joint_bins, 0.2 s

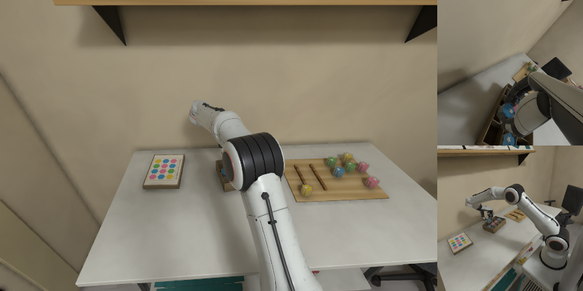R joints -16 41 67 -69 94 77, 750 47 99, 1 -5 -100, 21 -98 5, 37, tips 21 37 177, 34 95 178, 9 97 178, -14 61 79, -31 60 72. Torso joints 418. Base. Camera 29 153 699, 80 -4 -60, -5 -100 0

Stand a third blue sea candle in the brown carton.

128 132 133 130 119 138 42 128 127 128 128 129 129 128 128 128 128 127 130 128 127 129 128 128 128 128
